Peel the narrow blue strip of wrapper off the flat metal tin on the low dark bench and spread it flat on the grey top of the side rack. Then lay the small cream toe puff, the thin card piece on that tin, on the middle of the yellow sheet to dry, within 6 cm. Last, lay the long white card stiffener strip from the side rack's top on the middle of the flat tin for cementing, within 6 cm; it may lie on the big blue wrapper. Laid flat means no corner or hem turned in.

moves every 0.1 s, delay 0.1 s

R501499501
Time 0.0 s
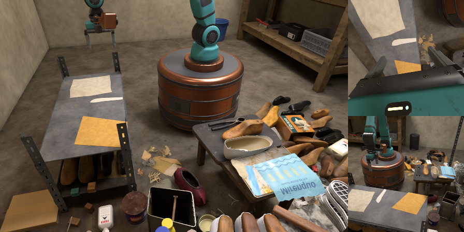C537 R407602534500600500597500523110

R504500498500499500500
R510502492500496500500
R520504484500494500500
R529507477500492500500
R538509469500491500500
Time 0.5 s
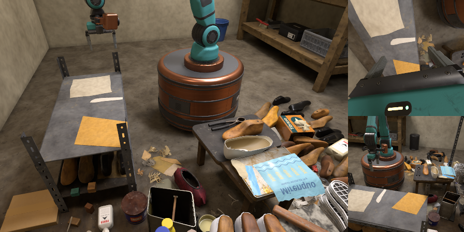C537 R409603532500600500597500526110

R546512462499491500497
R552514456499490500500
R556515454499490500493
R557515453500489500500
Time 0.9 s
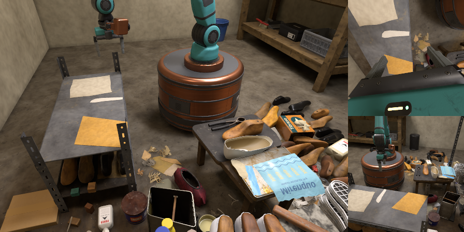C537 R422607521500600500594500535107

R558515453500489499494
R557515453499488499500
R557516453499488499494
R557516453499487500500
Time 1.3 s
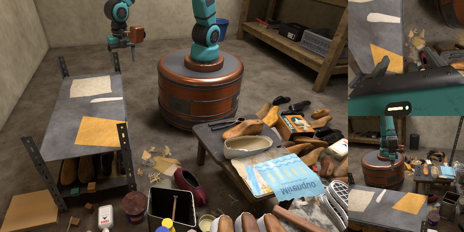C537 R440612506500600501589500546094

R557515452499487500494
R558515452499487500500
R558515452499486499494
R558516452499486499500
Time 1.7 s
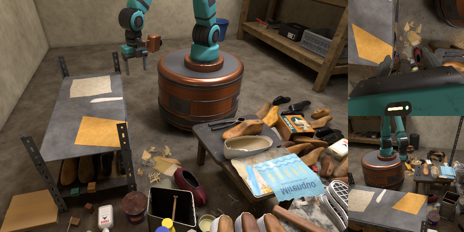C537 R457617491499600501581500558082

R557516453500486499494
R558516453500486499500
R558515452499486499493
R558516452499486499500
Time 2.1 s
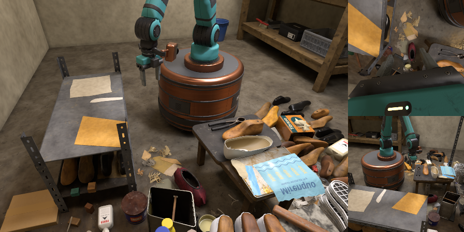C537 R475623476500600501572500570070

R557515452499486500494
R557515452499486500500
R557515452500486499494
R557516452500486499500
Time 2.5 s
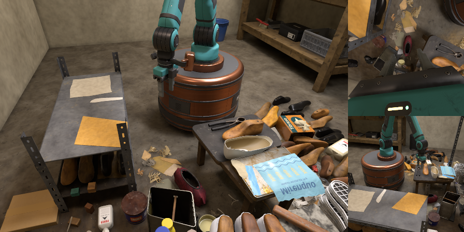C537 R493628461499600500560500580057

R557516451500486499494
R558516452499486499500
R558515452499486499494
R558516452499487500500
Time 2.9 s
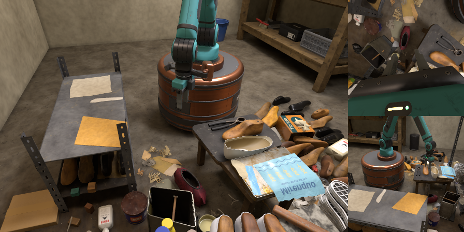C537 R510633446500600501548499588045

R557516451499487500494
R557517451499487500500
R556518452499487499500
R556520453500488499500
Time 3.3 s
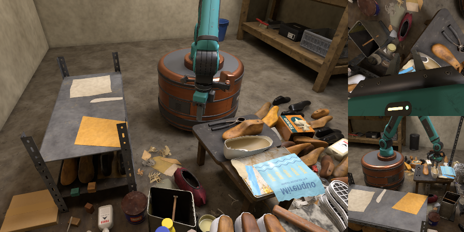C537 R528639430499600500534500594033

R556522454500488499500
R555525454500489500500
R554528455499489500500
R552532456499490500500
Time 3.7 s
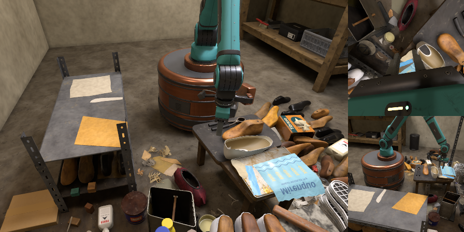C537 R543645417500600501523499597033

R551536457499490499500
R549540459499490499500
R546545462499491499500
R541548466499493500500
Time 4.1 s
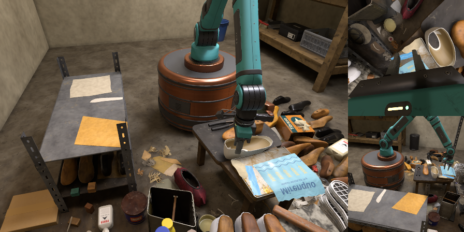C537 R559655403500600501512499599033

R536550470499495500500
R529547476
R522542482
R515533488
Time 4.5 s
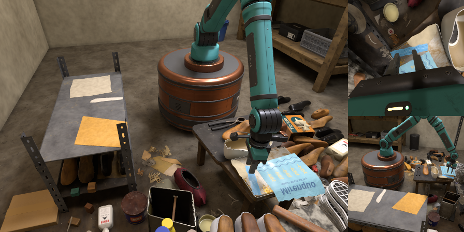C537 R573672392499600500505500600033

R509524492
R506515496
hold
hold
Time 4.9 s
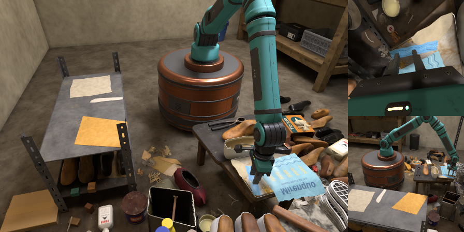C537 R577682388500600500504500600033

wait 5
R500498501
hold
hold
R500498500
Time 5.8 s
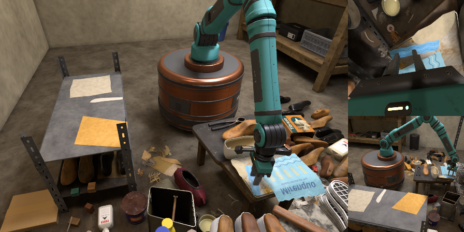C537 R577682388500600500504500600033

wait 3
R500499501
R500501501
R500503501
R500505500
R500505500500499500500
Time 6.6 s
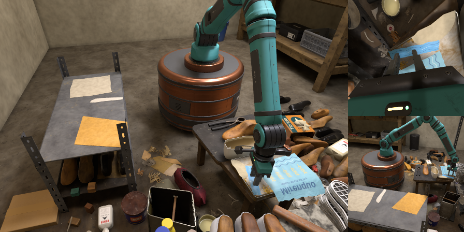C537 R577683388500600500504500600033

R500505500
R500505501
R500504501
R500504501
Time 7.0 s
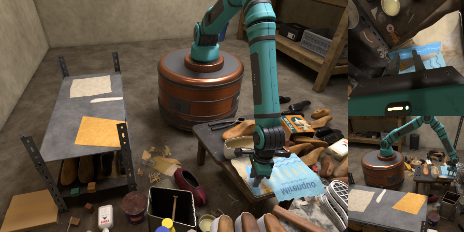C537 R577685388500600500503500600033

R500503500
R500503500
R500503500
hold
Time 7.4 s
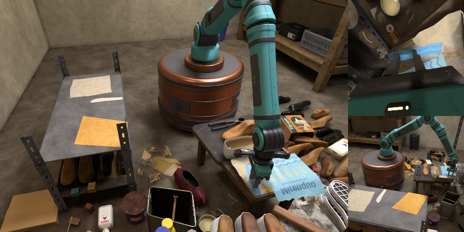C537 R577687388500600500503500600033

R500502501
R500502501
R500503501
R500503500
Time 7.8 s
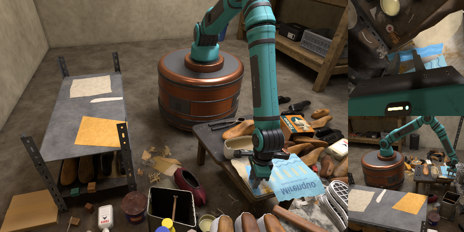C537 R577688388500600500503500600033

R500503500
R500503500500500500497
R500499501500500500509
hold
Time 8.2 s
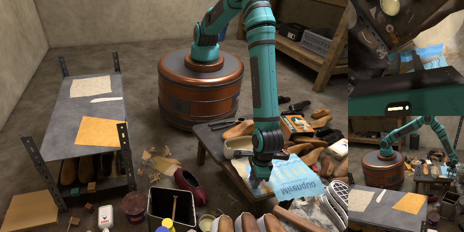C537 R577688388500600500503500600030

hold
hold
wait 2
R500500500
R500501500500500500492
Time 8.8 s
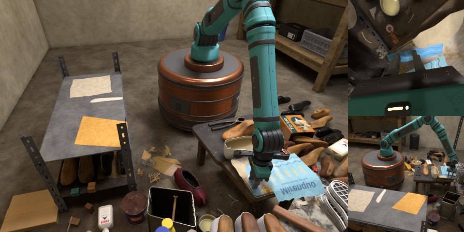C537 R577688388500600500503500600032

hold
hold
hold
R500501501500500500492
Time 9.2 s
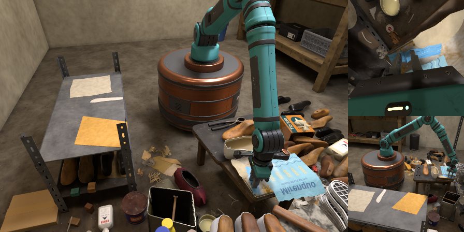C537 R577688388500600500503500600024

hold
R500501501500500500492
hold
R500501500500500500495
